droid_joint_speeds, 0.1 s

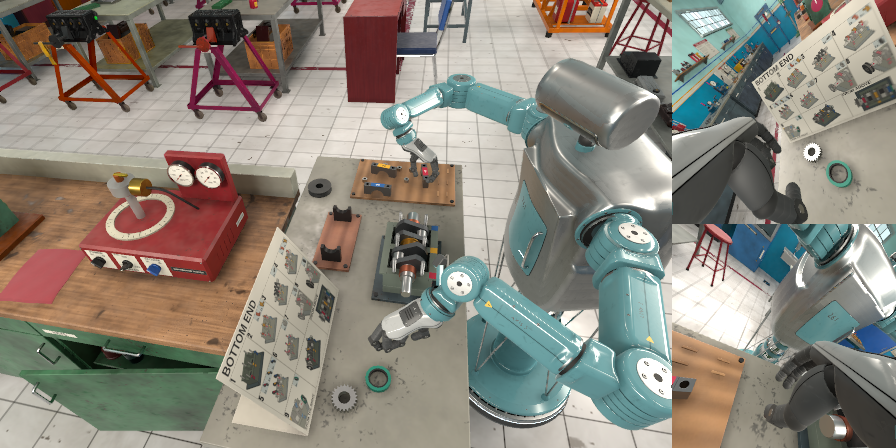R joints 97 56 -87 99 126 -100 -100, 390 -263 133, 0 1 -100, -84 55 0, 34, tips 15 23 124, 24 72 125, 7 71 125. L joints 104 74 -81 114 66 -82 58, 507 384 203, 0 0 -100, -95 -31 0, 31, tips 16 -15 108, 16 -79 109, 6 -44 74. Torso joints 287. Base. Camera 561 781 938, 9 -71 -70, -100 -6 -7

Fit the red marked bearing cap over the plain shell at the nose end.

[-0.16, 0.32, -0.16, -0.06, -0.49, -0.47, -1.31, 0.69, 0.000, -0.059, 0.018, 0.000, 0.015, 0.004, 0.000, 0.011, 0.003, 0.00, 0.00, 0.00, 0.00, 0.00, 0.00, 0.00, 0.68, 0.000, 0.000, 0.000, 0.000, 0.000, 0.000, 0.000, 0.000, 0.000, 0.001, 0.000, 0.000, 0.00]
